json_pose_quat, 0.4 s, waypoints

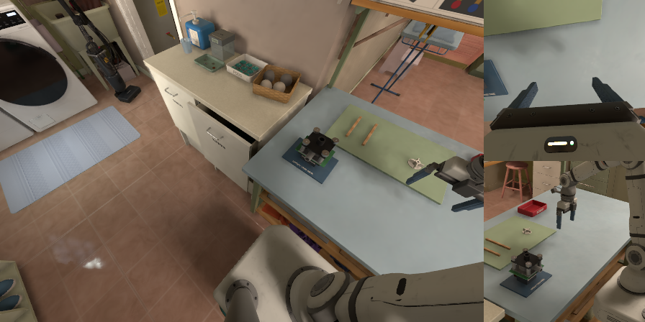R 493 -76 148, 0 0 -100, 0 -100 0, 110. Base. Camera -26 198 626, 38 37 -85, 69 -72 0
{"arm": {"position": [0.493, -0.076, 0.148], "rotation": [0.000, 1.000, 0.000, -0.001], "gripper": 0.110}, "base": [0.000, 0.000, 0.000]}

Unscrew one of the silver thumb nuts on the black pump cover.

{"arm": {"position": [0.493, -0.078, 0.148], "rotation": [0.000, 1.000, 0.000, 0.000]}, "base": [0.028, -0.001, 0.031]}
